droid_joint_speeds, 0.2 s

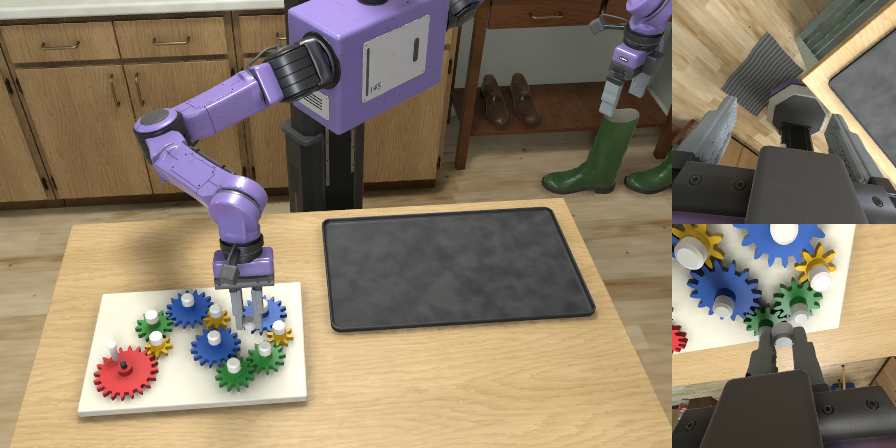R joints 126 104 66 100 -74 -105 -115, 420 -620 982, 26 -19 -94, 59 81 0, 21. L joints 147 20 30 78 -3 -97 53, 556 211 1125, 0 0 -100, 0 -100 0, 94. Torso joints 729. Base. Camera 1094 -1007 1912, -55 48 -68, 66 75 -1

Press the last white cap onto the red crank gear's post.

[0.07, 0.18, 0.13, -0.48, -0.06, -0.03, -0.54, 1.00, 0.00, 0.00, 0.00, 0.00, 0.00, 0.00, 0.00, 0.00, 0.000, 0.000, 0.000, 0.00]
